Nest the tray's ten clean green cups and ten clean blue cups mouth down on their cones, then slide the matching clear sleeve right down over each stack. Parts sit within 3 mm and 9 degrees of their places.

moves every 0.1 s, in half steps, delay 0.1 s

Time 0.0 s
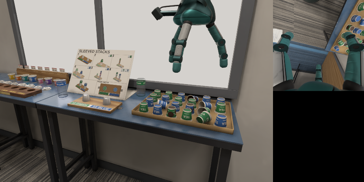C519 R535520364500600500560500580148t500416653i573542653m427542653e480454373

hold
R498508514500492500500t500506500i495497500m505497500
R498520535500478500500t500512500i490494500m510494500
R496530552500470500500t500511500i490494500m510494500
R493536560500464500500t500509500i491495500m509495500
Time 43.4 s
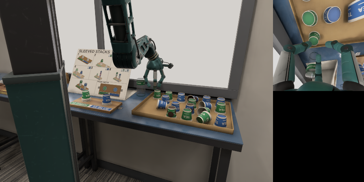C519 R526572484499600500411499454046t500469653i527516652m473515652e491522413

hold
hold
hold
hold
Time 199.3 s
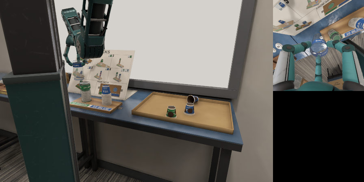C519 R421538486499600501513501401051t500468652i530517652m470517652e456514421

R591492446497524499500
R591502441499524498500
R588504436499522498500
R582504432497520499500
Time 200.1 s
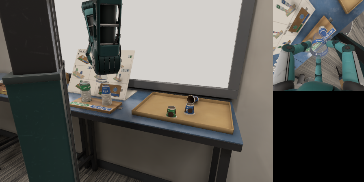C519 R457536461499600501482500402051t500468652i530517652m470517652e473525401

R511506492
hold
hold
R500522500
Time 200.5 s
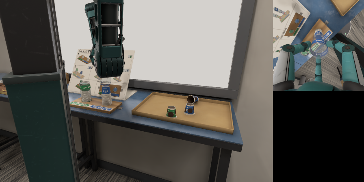C519 R461538458500600500479500402051t500468652i530517652m470517652e476526396

R500542500
R499552498
R499554498
R500550500
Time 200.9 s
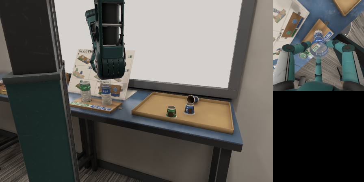C519 R461545458500600500479500402051t500468652i530517652m470517652e478527392

R500544500
R500544500
R500544500
R500542500
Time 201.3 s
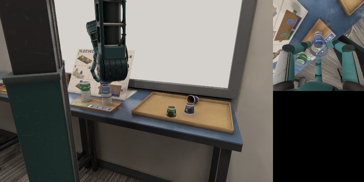C519 R461556458500600500480500402051t500468652i530517652m470517652e480528386

R500538500
R500532500
R500522500t500506499i493495498m507496498
R500512500t500502499i498498499m502498499
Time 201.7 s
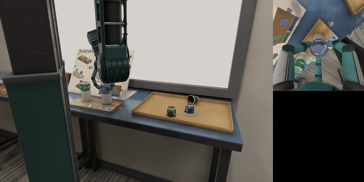C519 R461564458500600500480500402051t500468652i530517652m470517652e481528383

Rt500499500i501500500m499500500
Ri501501500m499501500
R500504500t500498500i502501500m498501500
Rt500498500i502501500m498501500
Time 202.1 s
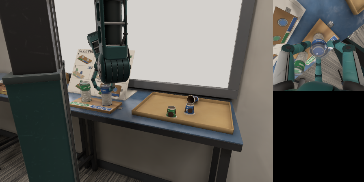C519 R461566458500600500480500402054t500466652i531518652m469518652e482528382

Rt500493500i505503500m495503500
Rt500492500i505503500m494503500
hold
hold
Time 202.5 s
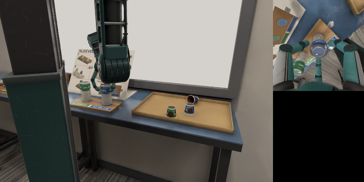C519 R461566458500600500480500402064t500460652i535520652m465520652e482528382

R500466500
R500434500t500497500i503502500m497501500
R500420500t500491500i507504500m493504500
R500418500t500486500i512507500m488507500
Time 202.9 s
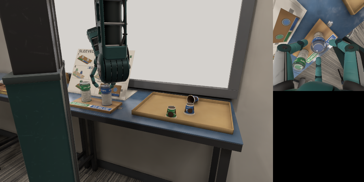C519 R461559458500600501479501402070t500457652i538522652m462522652e481528384

R500410500t500483500i515508500m485509500
R500408500i512507500
R500424500t500493500
R500446500
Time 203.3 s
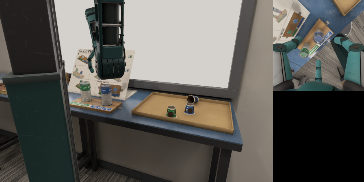C519 R461540458500600501480501402104t500439652i552530652m448530652e476527395

R500470500
hold
hold
hold
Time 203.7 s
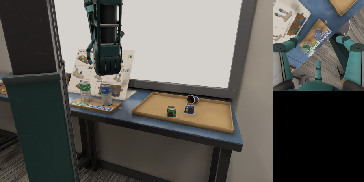C519 R461532458500600500480500402110t500437652i555532652m446531652e474525401

hold
hold
hold
hold
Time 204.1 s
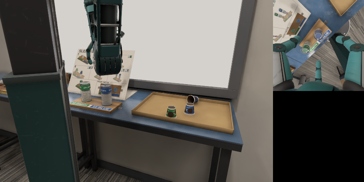C519 R461533458500600500480500402110t500437652i555532652m446531652e474525401

hold
hold
hold
hold
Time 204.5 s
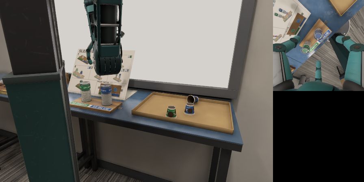C519 R461533458500600500480500402110t500437652i555532652m446531652e474525401

done
